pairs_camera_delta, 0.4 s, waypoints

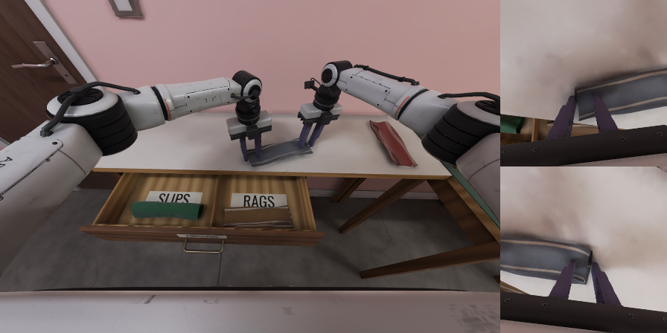R 219 -89 654, -6 63 78, 96 -19 22, 35. L 5 -41 617, 6 60 80, 96 -26 13, 35. Base. Head 0 52. Camera 1275, 0 -61 -79

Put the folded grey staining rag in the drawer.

R: position x=-4 y=+1 z=+2 rotation rx=-0.1 ry=+0.1 rz=-0.1 grip=-3 | L: position x=+4 y=+0 z=+3 rotation rx=-0.1 ry=+0.0 rz=+0.0 grip=-3
